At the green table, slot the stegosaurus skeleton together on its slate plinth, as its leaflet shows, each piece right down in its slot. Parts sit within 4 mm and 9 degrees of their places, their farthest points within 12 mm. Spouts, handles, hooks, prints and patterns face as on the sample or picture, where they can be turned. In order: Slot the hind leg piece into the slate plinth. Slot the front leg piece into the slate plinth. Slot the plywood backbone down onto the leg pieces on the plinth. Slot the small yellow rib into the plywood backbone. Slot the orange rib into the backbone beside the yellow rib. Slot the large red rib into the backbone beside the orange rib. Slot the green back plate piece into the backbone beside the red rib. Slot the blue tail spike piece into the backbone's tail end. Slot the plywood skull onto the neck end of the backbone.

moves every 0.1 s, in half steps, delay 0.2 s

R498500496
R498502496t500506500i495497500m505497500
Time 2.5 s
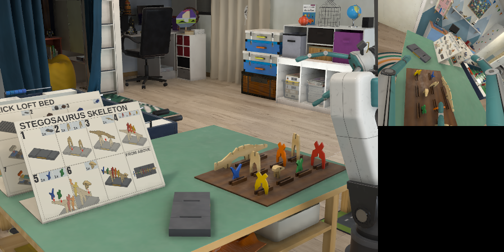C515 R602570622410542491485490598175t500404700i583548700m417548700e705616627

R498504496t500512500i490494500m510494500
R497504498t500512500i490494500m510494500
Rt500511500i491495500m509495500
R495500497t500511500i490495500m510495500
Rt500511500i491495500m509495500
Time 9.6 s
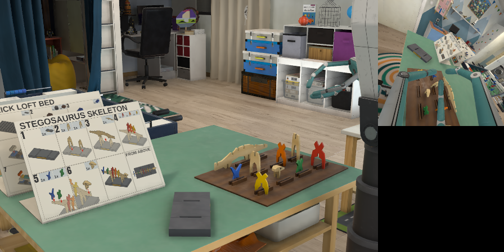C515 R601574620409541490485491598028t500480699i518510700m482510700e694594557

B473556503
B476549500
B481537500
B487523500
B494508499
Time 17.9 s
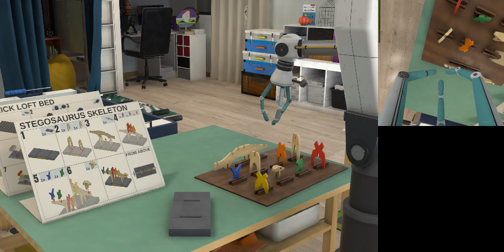C515 R585614687488599509413493451028t500480699i518510700m482510700e658534617

R555478471473524483500e505462511
R550480472476520483500e501470508
R543482477479518485500e503474507
R534484480482514487500e501478506
R525488486487510491500
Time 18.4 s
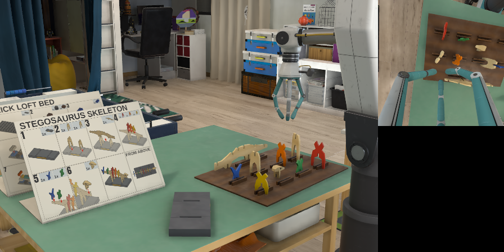C515 R596609680499600492405496468028t500480699i518510700m482510700e657527619

R513494492
R503500495
hold
hold
hold
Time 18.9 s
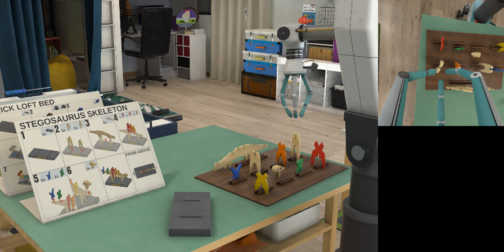C515 R602606677504599483403500474028t500480699i518510700m482510700e657524620

hold
hold
R499506502
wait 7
R496522499
R493544495500502500500
R493572493
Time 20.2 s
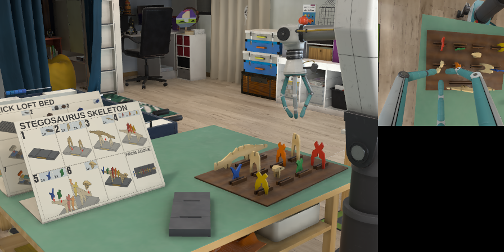C515 R602607677504599483403500474028t500480699i518510700m482510700e657524620

R493588490
R495594489
R496588492
R499576494501500498500
R499560494e491520496
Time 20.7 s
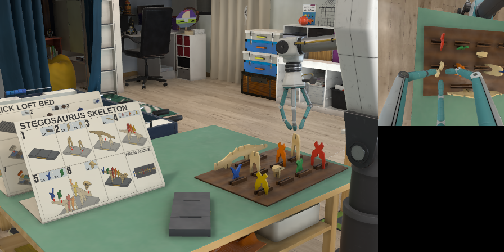C515 R601622675504598483403500475028t500480699i518510700m482510700e654532618

R498538496
hold
hold
hold
Rt500502500i497499500m503499500
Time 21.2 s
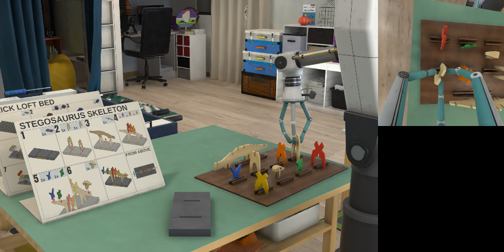C515 R602631675505598483403500475028t500480699i518510700m482510700e652534618

Rt500505500i495497500m504497500
Rm504497500
Rt500505500i496497500m504497500
Rt500505500i496497500m505498500
Rt500505500i495498500m505498500
Rt500505500i495498500m505498500
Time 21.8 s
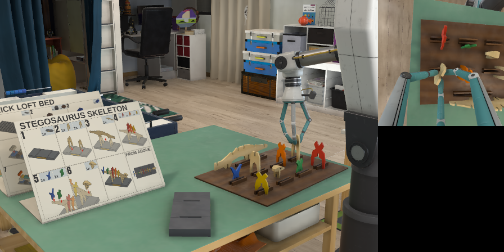C515 R602631675505599483403500475015t500486699i512507700m488507700e653534618

Rt500499500i495497500m505497500
Rt500499500i500499500m505496500
Rm505496499
Rt500508497i491494496m509494496
Rt500523491i472484486m525485486
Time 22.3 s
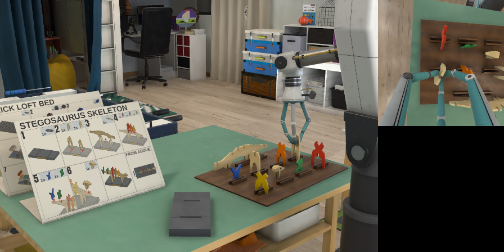C515 R602631675505599483403500475007t500487700i508505700m494504700e653534618

Rt500535483i459476474m539477474
Rt500537481i459475472m541474471
Ri461474473
Rt500535483i460474472
hold
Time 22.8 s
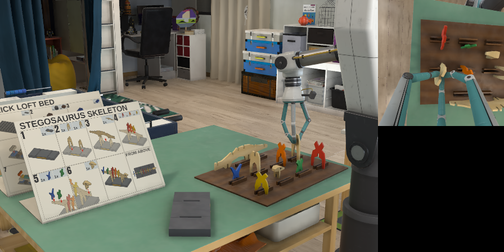C515 R602631675505599483403500475000t500491698i502504698m498504699e653534618

Rm541474471
hold
hold
R498482499
R497458498
R493422495
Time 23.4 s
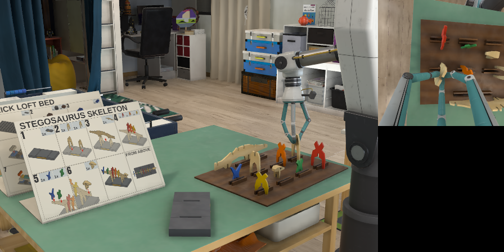C515 R602631675505599483403500475000t500492698i502504698m498504699e653534618

R487400488498496499500
R472392470498490499500
R454402447497484500500e529460504
R435424422499478502500e525468503
R423446405499472502500
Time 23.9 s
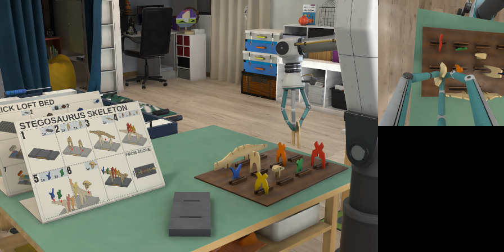C515 R600616673505599484404500473000t500492698i502504698m498504699e657529619

R412468393500470500500
R407480389498468499500t500534484
R405490385497468500500
R405494385497466500500
R407500386499466502500e463508503
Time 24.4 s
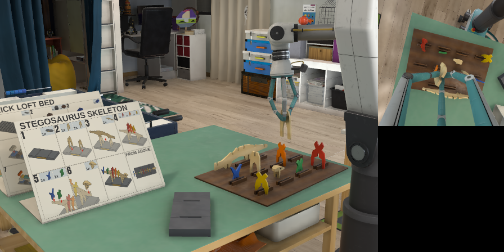C515 R585604654507599485410500456000t500492698i502504698m498504699e657525619

R407502386499466502500
R407506386499468502500
R407506386497468500500
R407508386497468500500
R407510386499466502500
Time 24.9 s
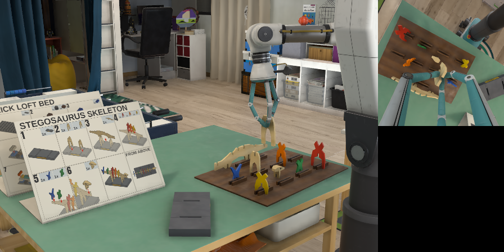C515 R566603630510599487424499435000t500492698i502504698m498504699e646528620

R407512386499466502500e427512492
R407512386499466502500
R405512388499468502500
R408514388499468502500
R408516388499468502500
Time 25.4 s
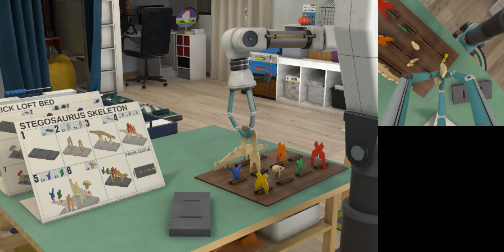C515 R547605606513599489442498419000t500492698i502504698m498504699e627531618

R408518388499468502500
R407518386499468502500
R407520386499468502500
R408522388499466502500
R408526388499466502500e406504443
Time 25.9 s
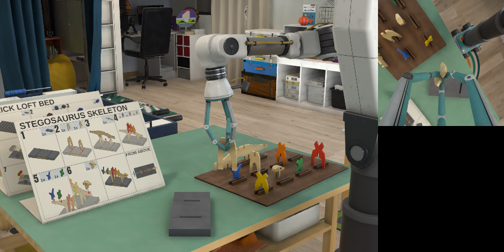C515 R528607583514599492462498408000t500492698i502504698m498504699e605535611

R409532390499468502500
R412538396499470502500
R426550410499474502500
R443560432499480502500
R466564461
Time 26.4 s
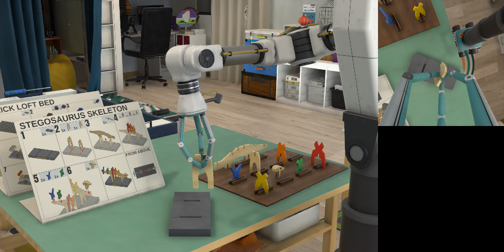C515 R510612559516599494485497401000t500492698i502504698m498504699e582537596

R483562483
R493544495
hold
hold
R496504502500498500500
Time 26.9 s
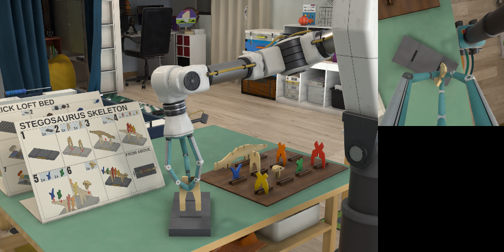C515 R503624550516599495494496400000t500492698i502504698m498504699e575542586

hold
hold
hold
R500512500502500501500
R501520498502498504500
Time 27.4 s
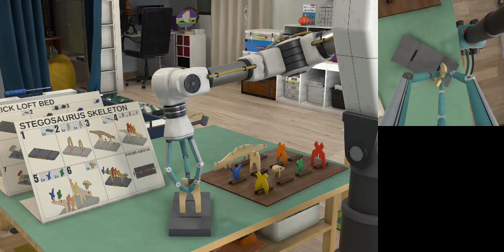C515 R503624550515599495495496400000t500492698i502504698m498504699e575542586

R501528498
R498528499500498503500
R497526500
R496526499
R497526500
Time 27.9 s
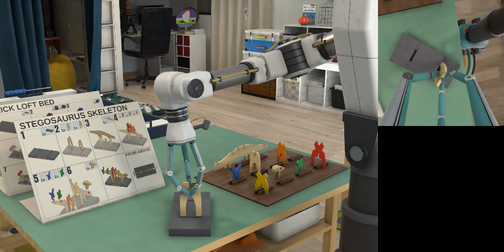C515 R503628550514599496496497400000t500492698i502504698m498504699e576544586

R499530502
hold
R500526503t500534483
hold
hold
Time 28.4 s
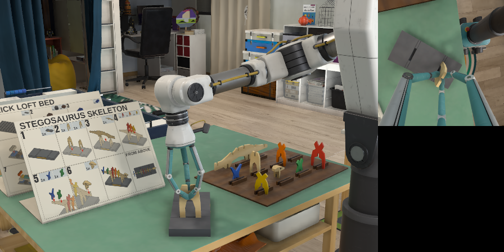C515 R503629550513599497496497400000t500492697i502504697m498504698e576545585

hold
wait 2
R500514500t500518493i479486489m522485488
R498506496501500498500t500499500i500500501m500500501
R498504496i501500500m499500500
R497502498t500499500i501500500m498500500
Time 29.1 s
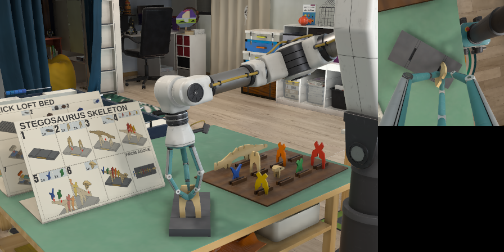C515 R502630550513599497496497400000t500492697i502505698m498505699e576545585

R498486499t500499500i501500500m498500500
R497468500t500498500i502501500m498501500
R497452500t500493501i508503501m492503500
R497444500502500501500t500492502i509503501m492503500
R498444496504500505500t500495501i508502501m493502500e509468529
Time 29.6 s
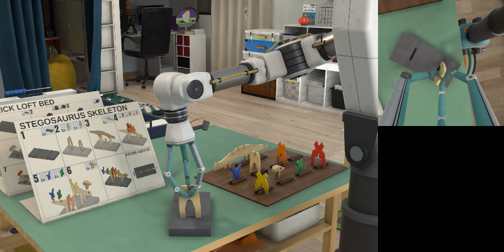C515 R502626550513599497496498400007t500488698i505507698m494507699e575544586

R498452489509500509500t500500501
R498468482515500513500t500502500i502500500
R499488477520500517500m499500500
R500506480518498516500
R499518484513498512500
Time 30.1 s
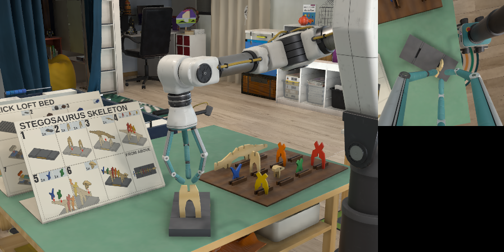C515 R502616548507600503496503400022t500483699i515509699m486509699e576539589

R499520492
hold
hold
hold
hold
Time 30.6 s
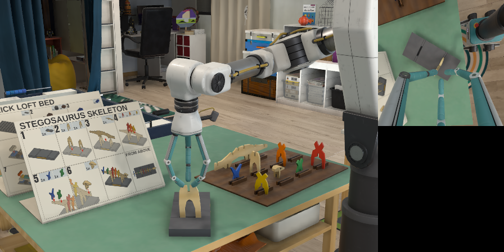C515 R502618546500599511496511401022t500483699i515509699m485509699e576540589

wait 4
R496506502
hold
hold
hold
R497512500
R497520500
R497524498
R497524498
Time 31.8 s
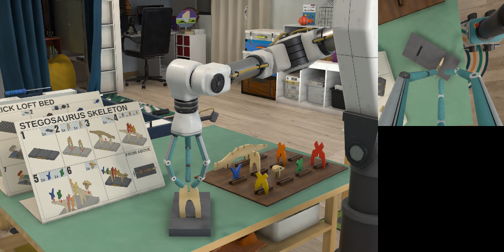C515 R502618546500599511496511401022t500483699i515509699m485509699e576540589

R498522499
R500522500
R500524500t500499501
R502528501
R503534502t500497502
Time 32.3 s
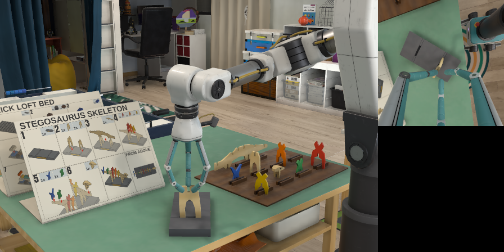C515 R502621546500599511496511401021t500484698i515509699m485509699e576542588

R505536503t500495503
R507536505t500493504
Rt500491504
Rt500490505
Rt500489505
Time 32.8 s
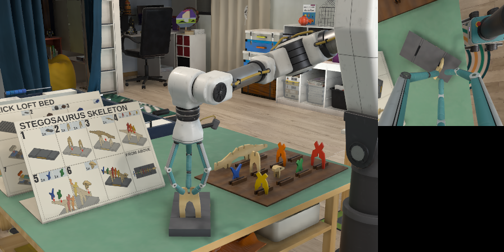C515 R503623546499599512496512401018t500488697i515509699m485509699e577542588

Rt500489505
R500526503
hold
hold
hold
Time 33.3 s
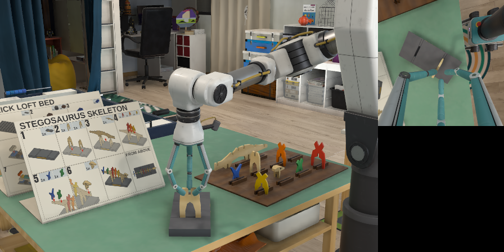C515 R503624546500599512496512401023t500481700i515509699m485509699e577543588

R499504502498500499500t500497502
R497486500500500500500t500498502
R497468500t500499501
R499454502500502500500
R505444511498504499500t500503498
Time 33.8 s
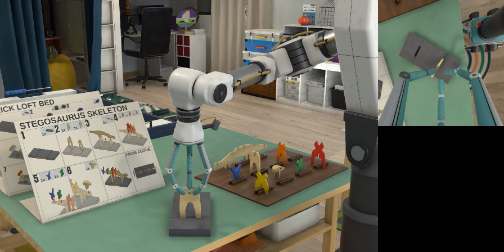C515 R503623546500599512497512401025t500479702i515509699m485509699e577542588

R513444527498508496500t500504498
R528454554497514493500
R539466582497522490500
R552480603495528489500
R556490614494532488500
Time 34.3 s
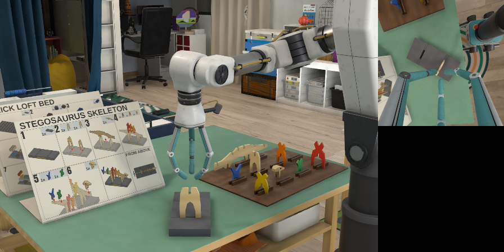C515 R505612549501599512493512401023t500482700i515509699m485509699e578538592

R560494619492532487500
R559498621492532487500
R560502622492532487500e583482557
R559504621492532487500
R560504622491532489500
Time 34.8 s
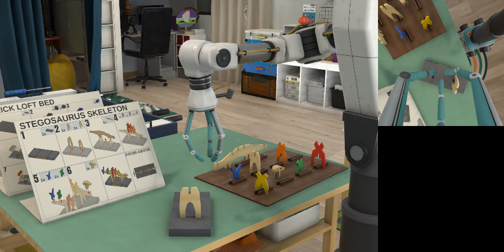C515 R519609575512599505470508405022t500482700i515509699m485509699e595535606

R560506622491532489500
R562506623490532490500
R562510623490532490500
R560510622490532490500
R560512622490532490500
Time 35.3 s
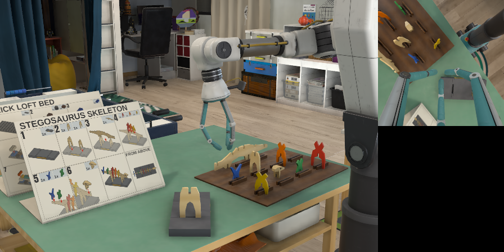C515 R532609597519598495451505413022t500482700i515509699m485509699e607533612

R560514622490532493500
R563516621490532493500
R564522617490530493500e542492513
R561528610489528495500e529492511
R550542588491524496500
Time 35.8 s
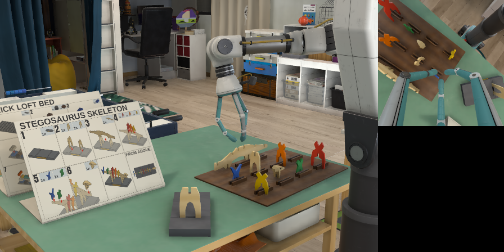C515 R547611624522596481431502428022t500482700i515509699m485509699e618532616

R537552561495518497500
R523558529
R512554511501504498500
R504538501
R500522497500500500500
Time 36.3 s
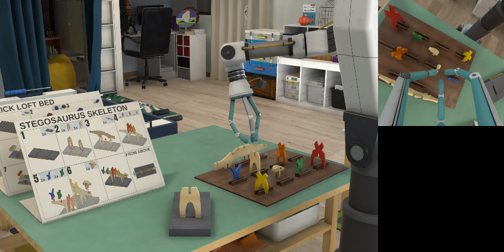C515 R556620638522594473421500438022t500482700i515509699m485509699e619534616

hold
hold
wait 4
R497500500
hold
hold
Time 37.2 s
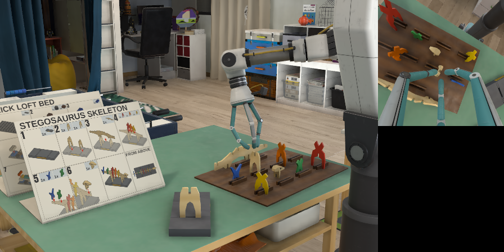C515 R557623638521594473421500438022t500482700i515509699m485509699e619535615

hold
hold
R498518499t500498499i503501500m497501500
R500534497
R502552494t500498500m498501500
R505558493
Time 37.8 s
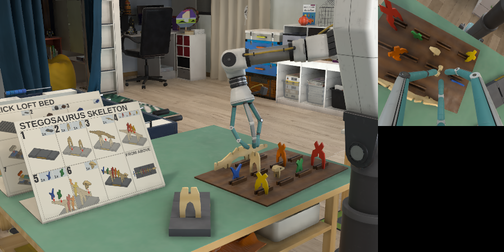C515 R557623638521594473421500438025t500481699i516510699m484510699e619535616

R505556493
R503546492
R501530496
hold
hold
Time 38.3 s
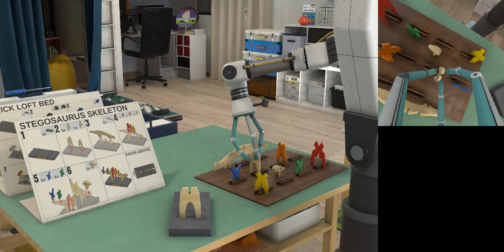C515 R558634636522594473421500438028t500480700i518510699m482510700e619540613

hold
Rt500503500i498499500m502499500
Rt500505500i496498500m504497500
Rt500505500i496498500
Rt500505500i496498500m504498500
Rt500505500i496498500m505498500
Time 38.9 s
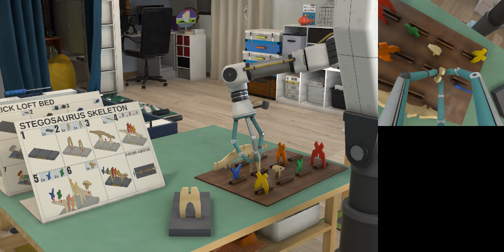C515 R559635636521594473421500438021t500484700i515509699m485508700e619541613

Rt500505500i496498500m504498500
Rt500505500i496497500m504497500
Rt500501500i496497500m504497500
Ri495497500m500499500
Ri495497499m500500499
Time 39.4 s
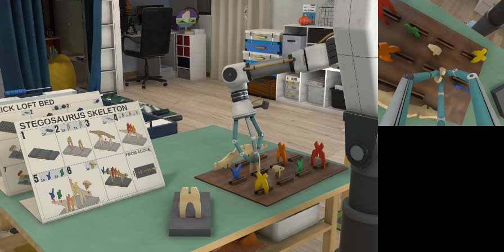C515 R559635636521594473421500438009t500489700i510506700m491506700e619541613

Ri495496499
Rt500508498i492495497m509495497
Rt500522491i476485487m526485488
Rt500534483i462476475m539477477
Rt500538480i458473470m540474473
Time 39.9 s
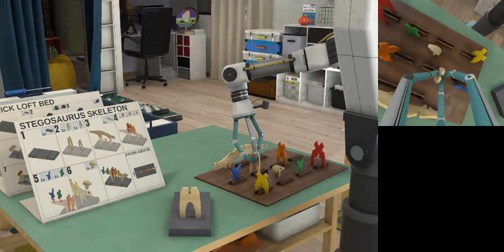C515 R559635636521594473421500438004t500490700i505505700m494505699e619541613

Ri460472472
Rt500535482i459473471m540474473
hold
hold
R497484500
R496464499
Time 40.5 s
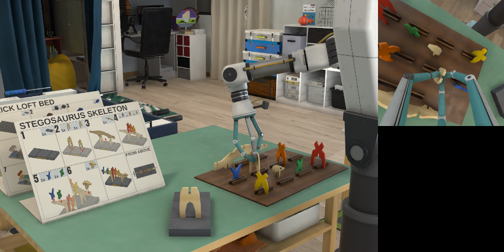C515 R559635636521594473421500438000t500493698i503505698m497505698e619541613

R492436497500498500500e528466520
R485422490500496500500e525460520
R469424471500488500500e511462515
R448436448497478500500
R429456424497468500500
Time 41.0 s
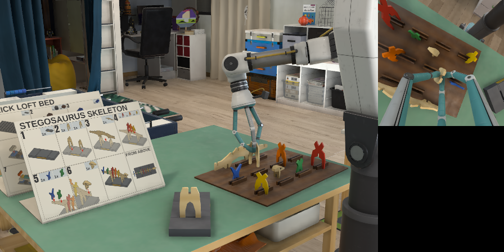C515 R557624635522594474422500437000t500493698i503505698m497505698e621537615

R414472411498462499500
R409488403498460499500
R406496401498458499500
R407500399500458500500e427500472
R406504398499458502500e423498467
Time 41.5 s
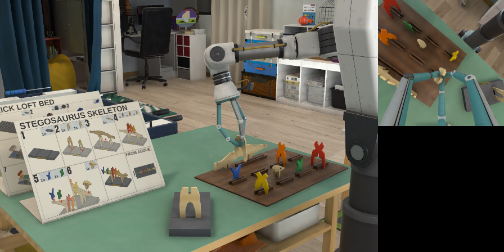C515 R541616617528594479442500419000t500493698i503505698m497505698e607534612

R407508399499460502500
R406510401497460500500
R406514401499458502500
R406516401500458500500
R409520403500458500500
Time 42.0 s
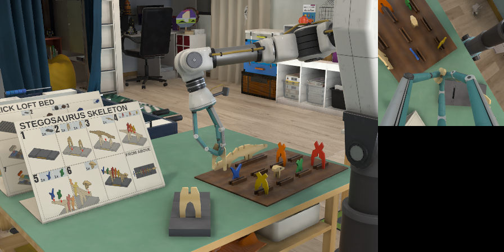C515 R522616596532594488468498405000t500493698i503505698m497505698e587535601

R414524407500462500500
R427534423499468502500
R446544442499476502500
R467552467e476512465
R483552486
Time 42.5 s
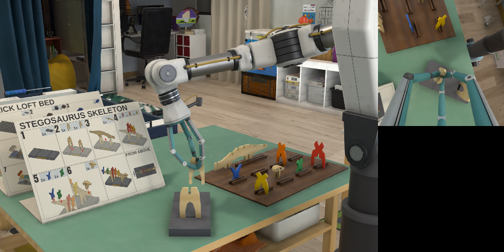C515 R507620580534594496493498400000t500493698i503505698m497505698e572536586

R491536499502498501500
R496522502
hold
hold
hold
